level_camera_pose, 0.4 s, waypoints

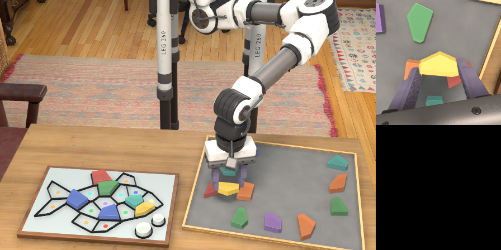R 98 869 932, 1 100 0, -98 1 -18, 52. Base. Camera 946, 0 60 80, 100 0 0
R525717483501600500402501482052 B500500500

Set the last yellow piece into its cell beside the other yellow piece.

R497719483500600499404500529042
